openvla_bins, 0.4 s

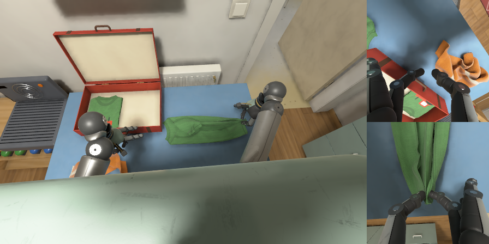R 302 -12 824, -19 44 88, -7 -90 44, 3, tips 0 -13 145, 23 84 143, 0 8 147, -23 78 145. L -271 110 701, 0 45 90, -72 62 -31, 14, tips 0 17 145, 23 -100 131, 0 -15 147, -23 -102 129. Base. Head -5 64. Camera 820, 0 -44 -90

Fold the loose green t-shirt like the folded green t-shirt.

102 118 106 128 139 123 0 128 128 128 128 128 128 128 128 128 128 128 128 128 128 128 128 128 128 29 128 128 128 128 128 128 128 128 128 128 128 128 128 128 128 128 128
